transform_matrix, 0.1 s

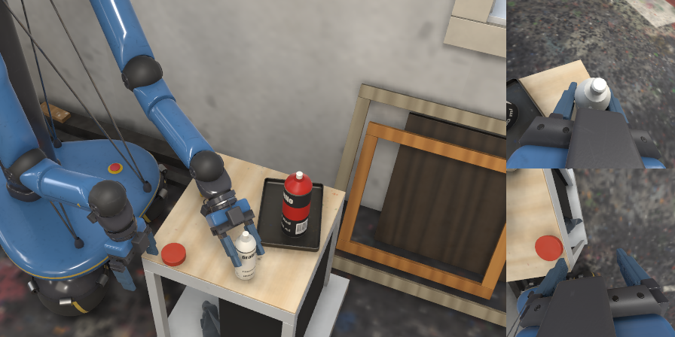R 479 -314 551, 21 0 -98, 0 -100 0, 94. L 697 -203 573, 65 -44 -62, -56 -83 0, 51. Camera 1005 -953 1709, -26 64 -72, 92 38 1
right matrix: 0.979 0.001 0.205 0.479 0.001 -1.000 0.000 -0.314 0.205 0.001 -0.979 0.551; gripper: 0.094
left matrix: 0.510 -0.563 0.650 0.697 -0.348 -0.827 -0.442 -0.203 0.786 -0.001 -0.618 0.573; gripper: 0.051

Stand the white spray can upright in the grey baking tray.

right matrix: 0.979 0.001 0.206 0.479 0.001 -1.000 -0.001 -0.314 0.206 0.001 -0.979 0.552
left matrix: 0.508 -0.562 0.652 0.698 -0.348 -0.827 -0.442 -0.203 0.788 -0.002 -0.616 0.596; gripper: 0.042
